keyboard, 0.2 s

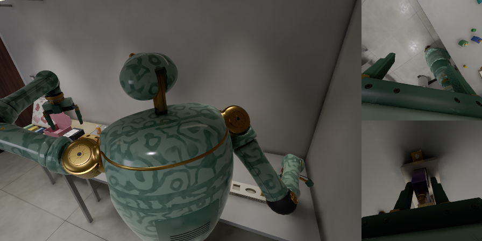R 463 842 646, -1 100 0, -39 -1 -92, 39. L -572 395 753, 0 100 0, 95 0 31, 110. Base. Camera 899, -4 49 87, 100 8 0

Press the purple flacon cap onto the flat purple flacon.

R> d1 r34 z3
